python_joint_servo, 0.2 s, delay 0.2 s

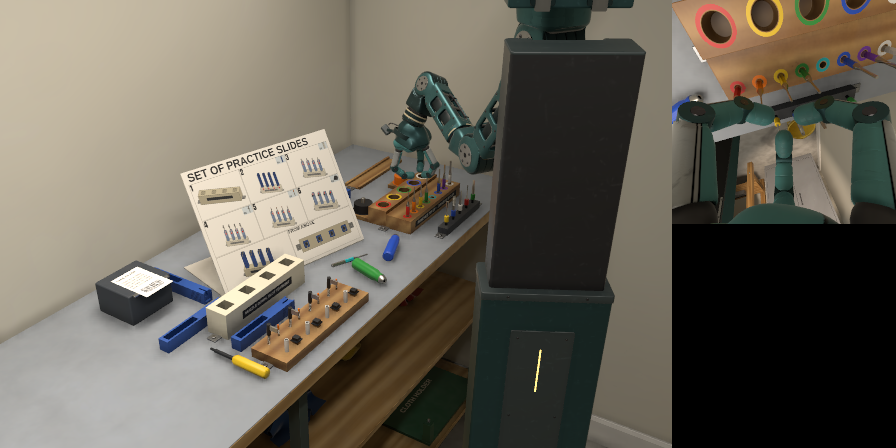R joints -26 28 87 29 -108 108, 479 217 134, 10 -19 -98, 31 -93 21, 22, tips 0 -19 137, 17 10 137, -17 10 137. Torso joints 804. Base. Camera -1316 272 922, 88 8 -46, 8 -100 -2
arm.servo_j([-0.456, 0.492, 1.524, 0.505, -1.880, 1.876])
arm.gripper.move(0.022)
arm.move_thumb(0.000, -0.019, 0.137)
arm.move_index(0.017, 0.010, 0.137)
arm.move_middle(-0.017, 0.010, 0.137)
torso.move(0.804)
base.move(0.000, 0.000, 0.000)

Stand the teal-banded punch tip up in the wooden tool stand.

arm.servo_j([-0.578, 0.316, 1.720, 0.724, -1.892, 1.770])
arm.gripper.move(0.023)
arm.move_index(0.017, 0.009, 0.137)
arm.move_middle(-0.016, 0.009, 0.137)
